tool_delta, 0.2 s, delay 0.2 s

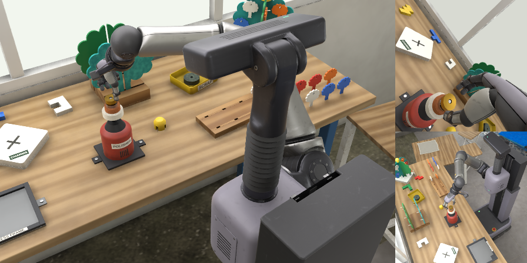R -219 646 912, -1 100 0, -60 0 80, 46, tips 12 10 105, 20 69 105, 5 68 105, -8 34 55. Base. Camera 853, 0 65 76, 100 0 0

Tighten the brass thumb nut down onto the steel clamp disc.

R486472470495520525501t500500500i501500500m500500500r500500499 B500500500
